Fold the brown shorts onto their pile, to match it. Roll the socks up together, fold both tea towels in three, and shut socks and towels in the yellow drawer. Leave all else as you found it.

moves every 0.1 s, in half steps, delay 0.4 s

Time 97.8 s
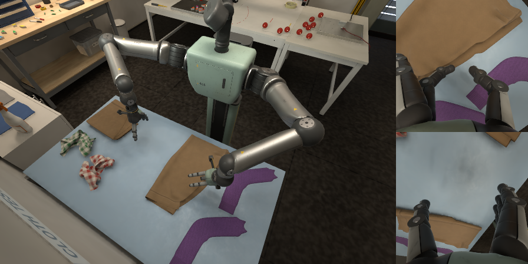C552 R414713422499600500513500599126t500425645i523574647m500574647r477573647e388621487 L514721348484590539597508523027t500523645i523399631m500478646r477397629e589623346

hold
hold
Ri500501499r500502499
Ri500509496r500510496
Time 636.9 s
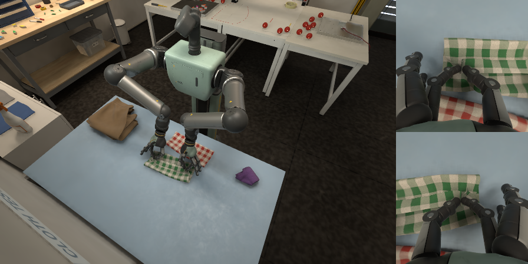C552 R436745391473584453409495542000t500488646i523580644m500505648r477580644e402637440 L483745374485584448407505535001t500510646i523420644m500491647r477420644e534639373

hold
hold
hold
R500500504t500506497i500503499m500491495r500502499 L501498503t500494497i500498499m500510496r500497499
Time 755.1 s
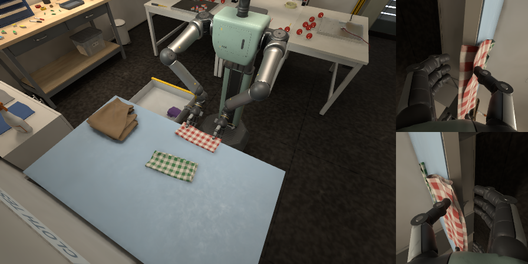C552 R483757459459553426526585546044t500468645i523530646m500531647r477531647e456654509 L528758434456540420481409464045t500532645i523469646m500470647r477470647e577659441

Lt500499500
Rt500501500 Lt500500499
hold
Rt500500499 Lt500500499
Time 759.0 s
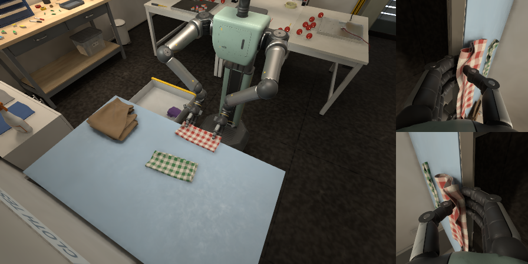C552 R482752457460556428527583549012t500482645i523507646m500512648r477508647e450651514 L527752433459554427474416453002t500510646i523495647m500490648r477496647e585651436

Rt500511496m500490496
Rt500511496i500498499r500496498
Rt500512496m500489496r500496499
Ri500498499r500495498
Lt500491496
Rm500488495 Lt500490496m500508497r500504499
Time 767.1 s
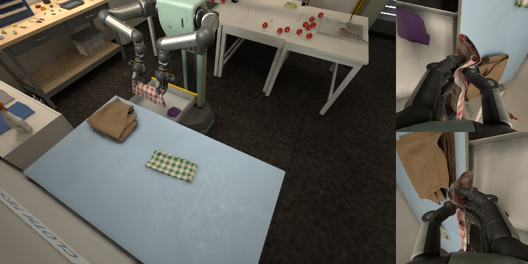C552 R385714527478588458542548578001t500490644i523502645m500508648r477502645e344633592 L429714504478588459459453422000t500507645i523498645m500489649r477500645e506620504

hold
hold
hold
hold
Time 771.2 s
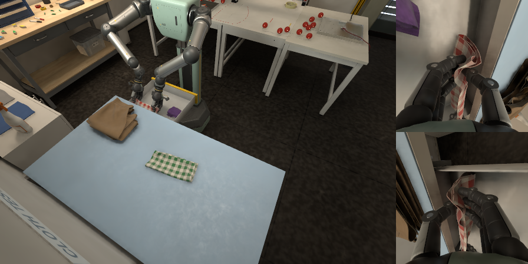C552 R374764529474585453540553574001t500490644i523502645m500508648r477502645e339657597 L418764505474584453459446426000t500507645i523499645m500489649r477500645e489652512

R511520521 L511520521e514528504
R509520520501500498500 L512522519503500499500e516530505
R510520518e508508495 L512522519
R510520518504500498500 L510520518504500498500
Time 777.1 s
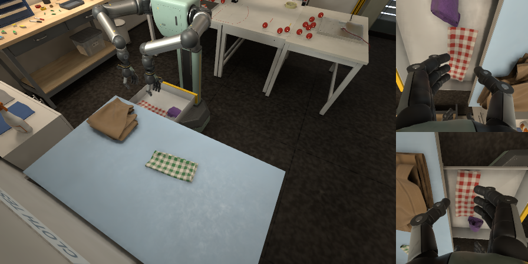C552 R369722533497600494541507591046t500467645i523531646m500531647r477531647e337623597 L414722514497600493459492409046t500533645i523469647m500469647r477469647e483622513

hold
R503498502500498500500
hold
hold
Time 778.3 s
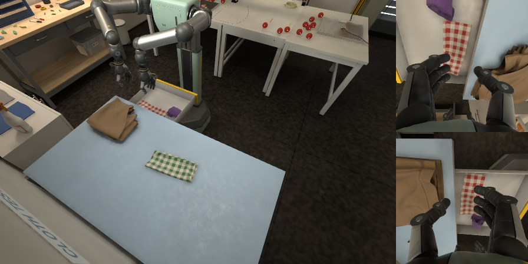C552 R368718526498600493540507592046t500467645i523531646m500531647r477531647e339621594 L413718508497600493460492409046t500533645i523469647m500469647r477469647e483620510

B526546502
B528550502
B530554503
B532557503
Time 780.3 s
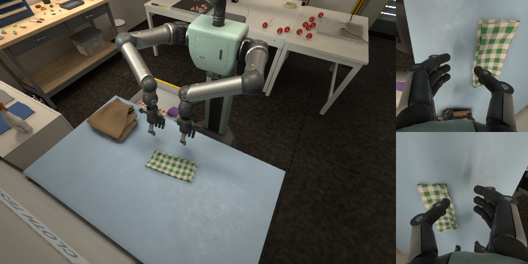C552 R441718418498600494536507593046t500467645i523531646m500531647r477531647e409621484 L487718402497600493463493407046t500533645i523469647m500469647r477469647e556620406

hold
hold
hold
hold
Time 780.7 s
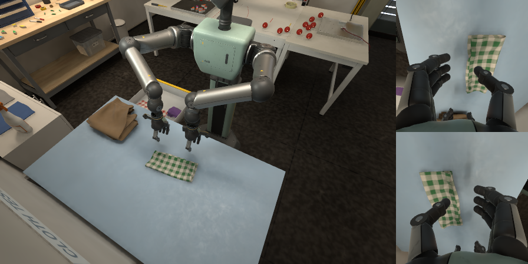C552 R447718410498600494535507593046t500467645i523531646m500531647r477531647e415621476 L492718394497600493464493407046t500533645i523469647m500469647r477469647e562620399

hold
R503500499
R500508496 L502508497
R498520492503498499500 L499520495503498499500
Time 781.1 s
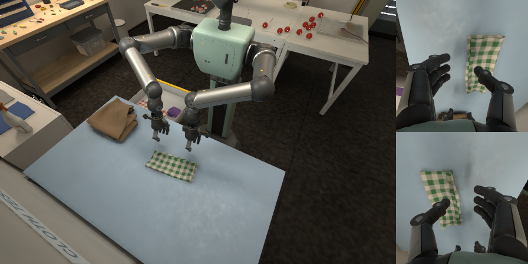C552 R446718411498600493536507593046t500467645i523531646m500531647r477531647e414621476 L492718394497600493464492407046t500533645i523469647m500469647r477469647e562620399

R495532485 L496532491
R494540480503498499500 L495540485504498498500
R495542478504498498500 L495544485505496499500
R495542481505498499500 L497544486504496500500
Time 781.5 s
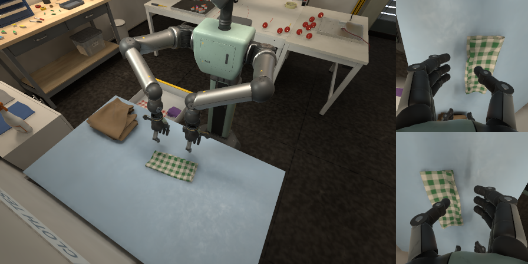C552 R446721409498600495535505594046t500467645i523531646m500531647r477531647e415622475 L492721393498600494464494407046t500533645i523469647m500469647r477469647e561621399

R496544484504498500500 L497544486504498500500
R496544484503498499500 L497542486504498498500
R496542484503498499500 L498544487504496498500
R497544486505498499500 L496544488505496499500
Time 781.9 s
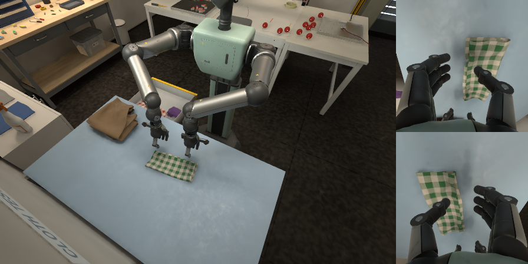C552 R444731404499600499533501594046t500467645i523531646m500531647r477531647e420628470 L490731389499600498466498406046t500533645i523469647m500469647r477469647e558628399

R497546486505498499500 L497546489505498499500
R497542486504498498500 L498544487504498500500
R498534492503498499500 L499534490504498500500
R500522496503498499500 L500522496
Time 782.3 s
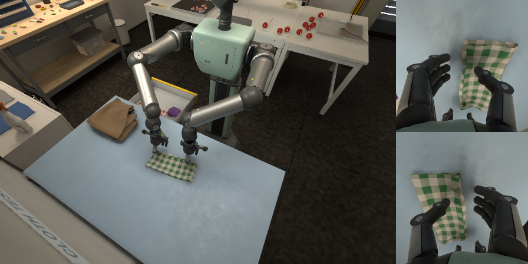C552 R443740401500600502532498595046t500467645i523531646m500531647r477531647e425635464 L489740387501600502468502405046t500533645i523469647m500469647r477469647e553635400

R501510498 L500510500
hold
hold
hold
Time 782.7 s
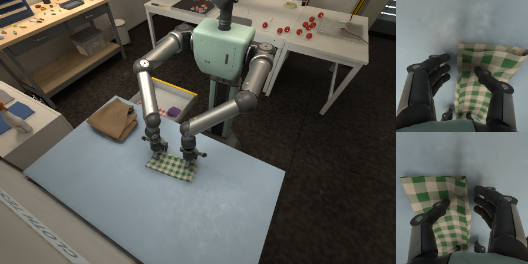C552 R442748398502600505530494595046t500467645i523531646m500531647r477531647e431641460 L489748384501600505470505405046t500533645i523469647m500469647r477469647e550641402

hold
hold
R502498504
R501498505
hold
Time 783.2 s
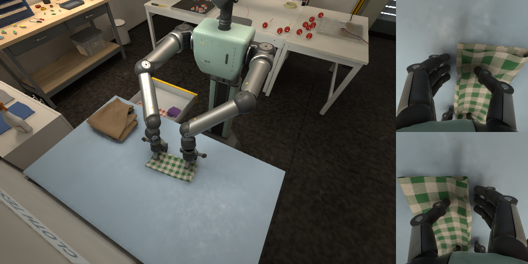C552 R442748398502600505531495595046t500467645i523531646m500531647r477531647e432641460 L489748384501600505470505405046t500533645i523469647m500469647r477469647e550641402

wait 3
L502500501
R502500504 L503502502
L502502504
R501500503
L501502503t500499500
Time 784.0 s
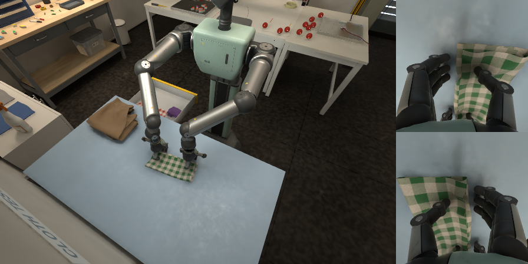C552 R442748399502600505531495595046t500467645i523531646m500531647r477531647e431641460 L489748384501600505470505405046t500533645i523469647m500469647r477469647e550641402

R502500501
hold
R501500503 L503500502
R501500503
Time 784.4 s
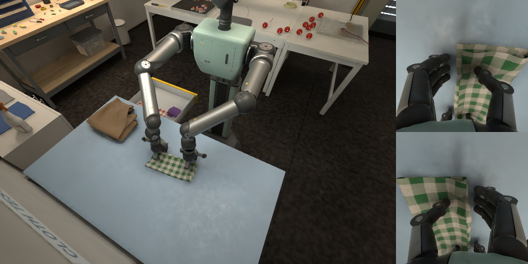C552 R442749399502600505531495595046t500467645i523531646m500531647r477531647e431641461 L489749384501600505470505405046t500533645i523469647m500469647r477469647e550641402

hold
hold
R502500504 L502500504
R505500508 L504500505
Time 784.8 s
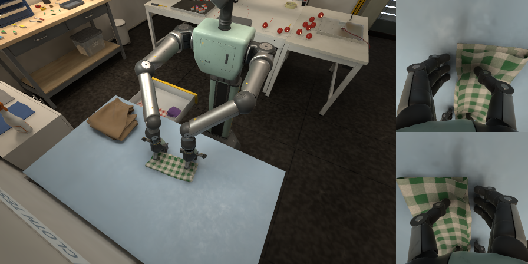C552 R442749399502600505531495595046t500468645i523531646m500531647r477531647e432641460 L489749384501600504470505405046t500533645i523469647m500469647r477469647e550641402

R507500511 L507502509
R510500515500502500500 L509500512501502498500
R513500522 L513500517
R517500526500502500500 L516500524
R520500533502504501500 L520500528502504501500
R526500539503504499500 L523500532
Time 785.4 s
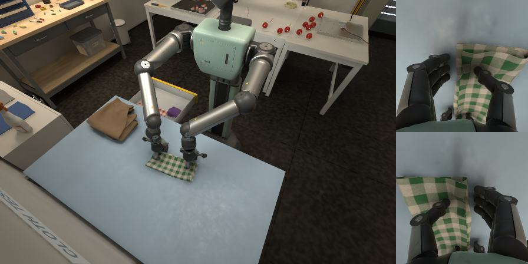C552 R443749400502600505531495595046t500467645i523531646m500531647r477531647e430641462 L490749385501600504469505405046t500533645i523469647m500469647r477469647e551641402

R526500542501504498500 L524500533501504498500
R526500542500504500500 L526500534501504498500
R525500543500504500500t500501500 L525500536500504500500
R525500543501504498500 L525500536500504500500
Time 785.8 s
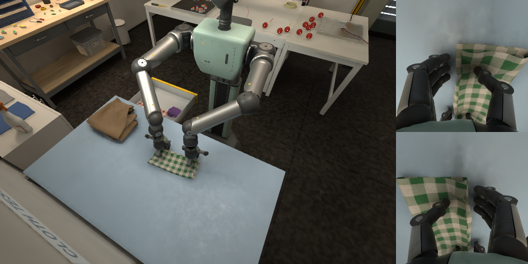C552 R447749407502600505533495594046t500467645i523531646m500531647r477531647e425641465 L493749391501600505467505406046t500533645i523469647m500469647r477469647e556641400

R526498542503504499500 L526500534501504498500t500499501
R526498542502504501500 L524500533503504499500
R527500540500504500500 L524500533502504501500
R527500540500504500500 L525500536500504500500
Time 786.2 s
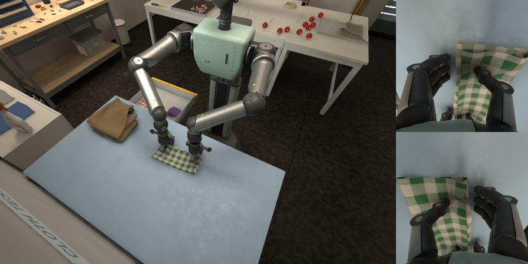C552 R452749414502600504536495593046t500467645i523531646m500531647r477531647e420641469 L498749397501600504464504407046t500533645i523469647m500469647r477469647e561640398

R526498542501504498500t500501501 L525500536501504498500
R526498542501504498500 L525500536501504498500t500499500
R526500542500506500500 L523500535500504500500
R526500542t500501500 L523500535502504501500t500500499
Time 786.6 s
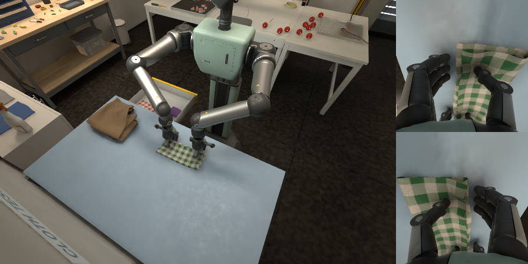C552 R458749423502600504539495592046t500467645i523531646m500531647r477531647e418642472 L503749404501600504461504408046t500533646i523469647m500469647r477469647e565640397

R528500543500504500500 L524500533503504499500
R527500540503504499500 L524498533501504498500
R526500539503504499500 L524498533500506500500
R526500542500504500500 L523500535
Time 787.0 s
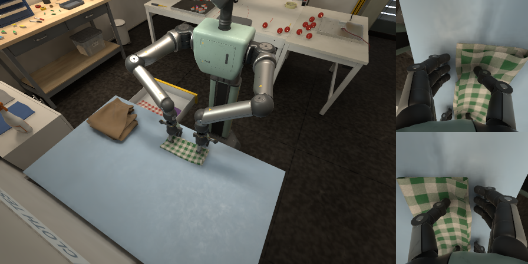C552 R463749432502600504542495591046t500468646i523531646m500531647r477531647e415643474 L507748412501600504459504409046t500533646i523469647m500469647r477469647e569641396

R525500543500504500500t500500499 L523500535500504500500
R526498542500504500500 L523498535501504498500
R526498539500504500500 L521498531501504498500
R523500532 L518500527500504500500
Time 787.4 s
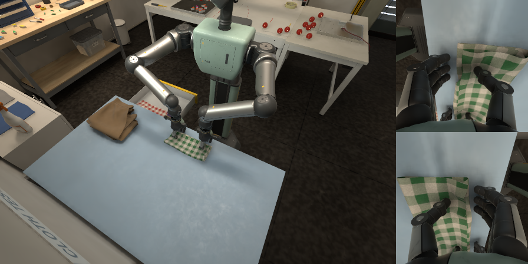C552 R469749440502600505545495589045t500468645i523531646m500531647r477531647e414644476 L513748419502600505455505411046t500533645i523469647m500469647r477469647e572641396

R518500525500502500500t500499500 L516500524
R514498520 L513500517500502500500
R508498514501502498500 L507500511
R505500508 L503500507
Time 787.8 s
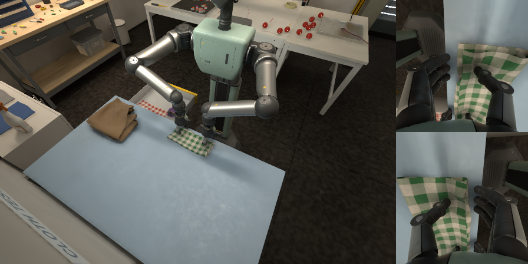C552 R474749449502600504547495588045t500468645i523531646m500531647r477531647e414646476 L517748426502600505453505412046t500533645i523469647m500469647r477469647e573642396

hold
hold
hold
hold
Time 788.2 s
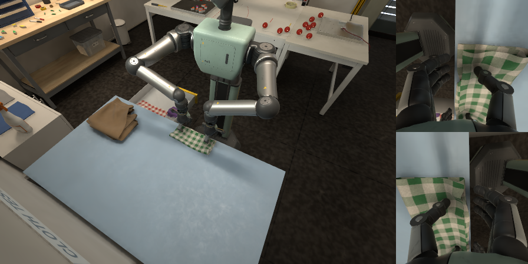C552 R477749452503600505549494587046t500467645i523531646m500531647r477531647e414647476 L519749429502600504452505413046t500533645i523469647m500469647r477469647e574643396

R500498500 L500500500
R499498497t500500501 L499500497 B498500500
R497500493 L498500496t500500501 B496500499
R497500493 L499498495 B495500499
R495498492 L497498493 B495501499
R495500490 L494500487 B493501499
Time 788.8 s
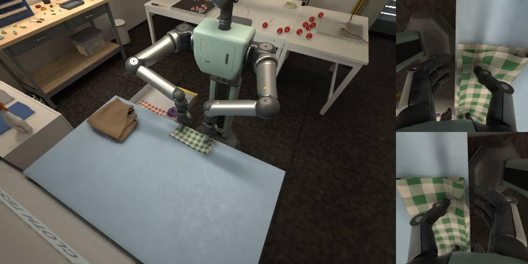C552 R476749452503600505549494587046t500468645i523531646m500531647r477531647e414647477 L519749429502600505451505413046t500532645i523469647m500469647r477469647e574642396

R493500484 L493500484 B492501499
R493500484 L493500484 B491501499
R491500483500498500500t500499500 L491500483500498500500t500501500 B490501498
R491500480 L492500481 B488501498
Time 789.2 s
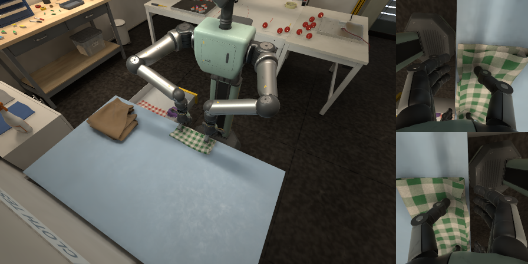C552 R476749452503600505549494587045t500468645i523531646m500531647r477531647e415647479 L519748429502600505451505413046t500532645i523469647m500469647r477469647e575642398

R492500479 L491500480 B488501498
R490500478t500499499 L489500479 B487501498
R488500477 L488500477 B486501498
R488498474 L488500474500498500500 B485501498
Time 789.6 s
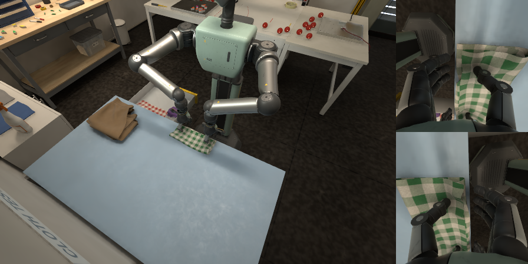C552 R476749452503600505549495587045t500468645i523531646m500531647r477531647e418646483 L519748429502600505451505413045t500532645i523469647m500469647r477469647e576642401

R488498474499498502500 L487500476t500502500 B485502498
R486500473 L488500474 B485502498
R485500470t500500501 L487500471 B484501497
R486498468 L485500470 B483501497
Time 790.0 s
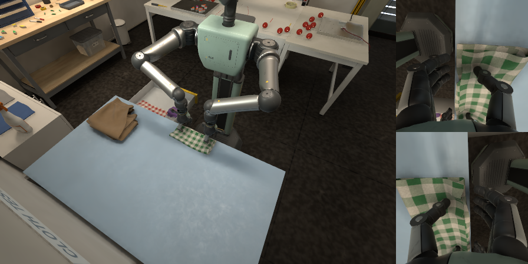C552 R476749452503600505549494587046t500467644i523531646m500531647r477531647e421646488 L519749429502600505452505413045t500532645i523469647m500469647r477469647e578641406

R486498473 L485498475500498500500t500502500 B483502498
R486498473500498500500 L486500473 B483502498
R485500470 L487500471 B483502497
R485500470 L487500471 B484501497
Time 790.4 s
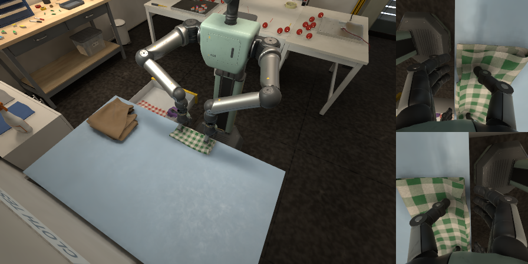C552 R476749452502600504549495587046t500467645i523531646m500531647r477531647e426645493 L519749428502600504451505413046t500532645i523469647m500469647r477469647e579641412

R487500471t500501500e514492485 L486500473500498500500e486494503 B484501498
R487500471 L486500473 B484502498
R484498472500498500500 L486498473t500501500 B484502497
R488498474 L489498475 B484501497
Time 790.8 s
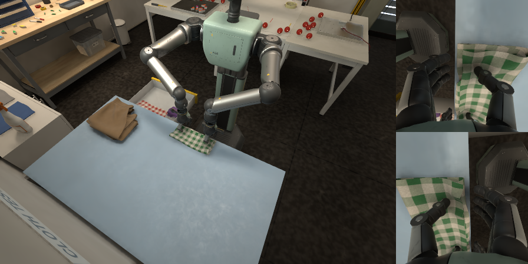C552 R476749452502600504549495587046t500467645i523531646m500531647r477531647e431644498 L519749429502600505451505413046t500533645i523469647m500469647r477469647e580641419

R488500474 L489500475 B485501498
R487500476 L490500478 B486501498
R488500477 L490500478500498500500t500499500 B487501498
R490498478t500499500 L489500479 B487502498
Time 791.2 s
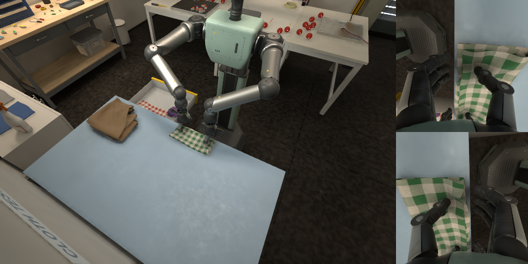C552 R476749452503600505549495587045t500468645i523531646m500531647r477531647e437643503 L519749428502600505451505413047t500533645i523469647m500469647r477469647e580640425

R491498480500498500500 L490498482 B488502498
R492500481 L493498484t500500501 B489501498
R493500484 L493500484 B490500499
R492498486 L494500487 B491501499
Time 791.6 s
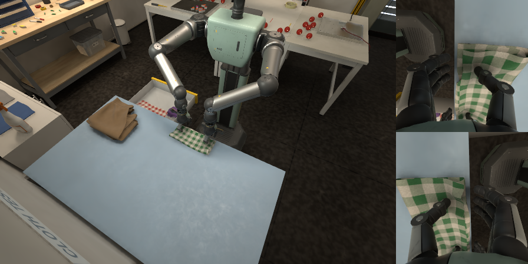C552 R476749452503600505549495587045t500468645i523531646m500531647r477531647e443643506 L519749428503600505452506413046t500533645i523469647m500469647r477469647e580640430

R493498489 L495500490 B493501499
R495500490 L496500491t500499500 B494501499
R498500492 L498500492500498500500 B495500499
R499500495 L499500495 B496500499
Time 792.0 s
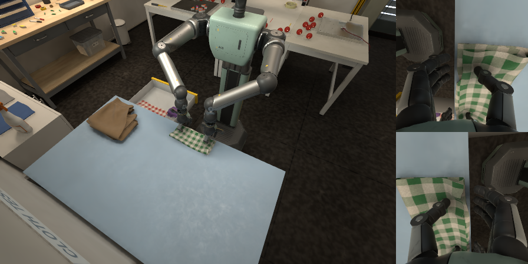C552 R476749452503600505549495587046t500467645i523531646m500531647r477531647e447643508 L519749429503600505451506413046t500533645i523469647m500469647r477469647e580640435

R499498497 L498500499 B497500500
L500500500
hold
hold
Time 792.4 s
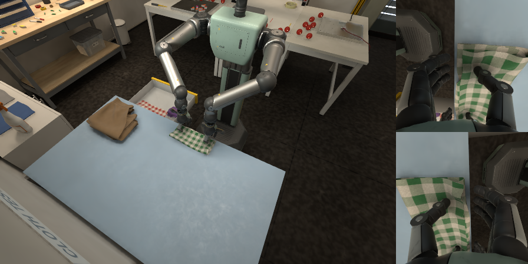C552 R476749452503600505549495587046t500467645i523531646m500531647r477531647e449643510 L519749428502600505452505413046t500532645i523469647m500469647r477469647e580640437

hold
R501502505495498504500 L502502504495500501500
R503504507489498507500 L503504507490500505500
R505506510483498509500 L507506511485500510500
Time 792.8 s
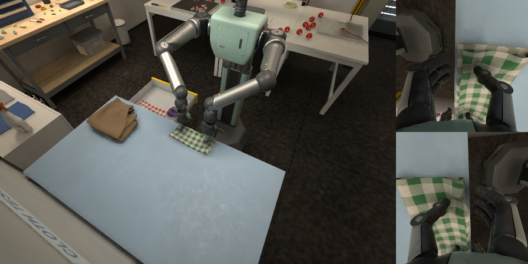C552 R476749452503600505549495587046t500467645i523531646m500531647r477531647e450643510 L519749429502600505452505413046t500532645i523469647m500469647r477469647e580641437

R508508514482500510500 L509508512481500512500t500501500
R509508517478500513500t500501500 L510508515477500512500
R509510517473500514500 L510510515473498514500t500500499
R510510518472500516500 L509510517472498516500
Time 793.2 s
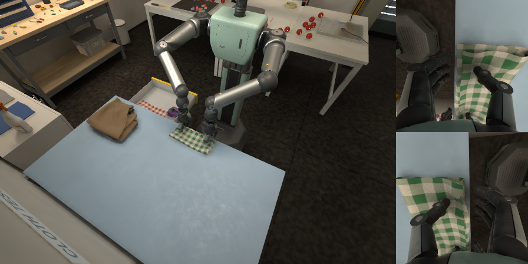C552 R477750452498600497548503588046t500467645i523531646m500531647r477531647e447643512 L519749429498600497451497413046t500532645i523469647m500469647r477469647e584640436

R510510518472500516500 L510510518472500516500
R510510515472498516500 L510510515472500516500t500499500
R508510514472498516500 L508508514472500516500
R508510514472500516500 L508510514472500516500
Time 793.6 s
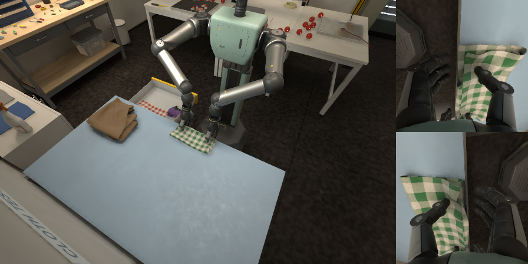C552 R478751455488597478547525585046t500467645i523531646m500531647r477531647e442645517 L521751432488597478454475415047t500534645i523469647m500469647r477469647e590642435

R508510514470500515500 L506510513472500516500
R507512511470500515500t500502500 L506510513471500517500t500498500
R505510510469500516500e510522495 L506510513468500518500e487524506
R507510511469500516500 L507510511469500516500
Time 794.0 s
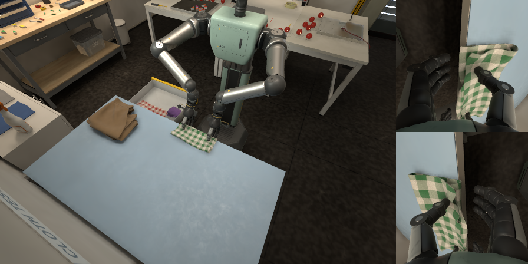C552 R479753457477588459542547577046t500467645i523531646m500531647r477531647e441648519 L522753434477588458458453423047t500533645i523469647m500469647r477469647e592646435

R507510511471500517500t500503499 L505510510472500516500
R504510509472500516500 L505510510472500516500
R503510507472498516500 L505510508472500516500t500498500
R502508504472498516500 L502508504472500516500
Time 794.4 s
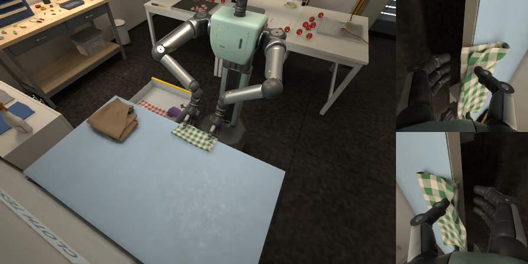C552 R481755459467573440535568564046t500467645i523531646m500531647r477531647e442653519 L523755436467573440465432436047t500533645i523469647m500469647r477469647e589651436

R502506501475500515500 L501506503475500515500t500497500
R500506500479500511500 L500506500479500511500
R498504499483500509500 L500504500483502509500
R501500498490500505500 L500502500490500505500t500497500
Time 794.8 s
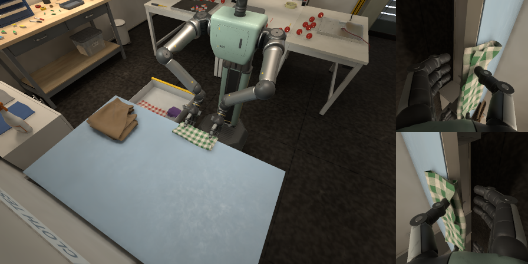C552 R481757460460554426526584548046t500467645i523531646m500531647r477531647e451655511 L524757437460555426474416452047t500533645i523469647m500469647r477469647e581656440

Rt500502500
R500500500
hold
hold
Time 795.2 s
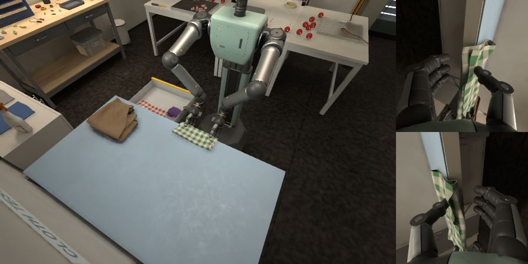C552 R481758460457542420521591537046t500467644i523531646m500531647r477531647e458658507 L523758437456542421480409463046t500533645i523469647m500469647r477469647e574659443

hold
Rt500502501
hold
hold
Rt500502500
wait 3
